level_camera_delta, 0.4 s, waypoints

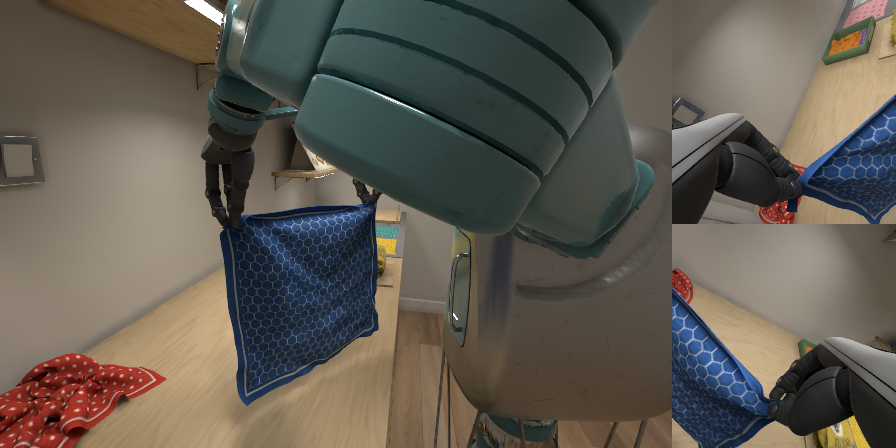R 70 93 645, -2 100 2, -75 -2 66, 0, tips 16 42 123, 21 56 124, 4 58 124. L -147 93 462, -2 100 1, 67 2 -74, 0, tips 15 -39 125, 20 -50 125, 4 -48 125. Base. Camera 1220, 0 22 98, 100 -1 0

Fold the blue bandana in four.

R491523510500500500500t501507498i499494498m500499500 L492514509501500500500t502482494i499510496m500503499 B500500500
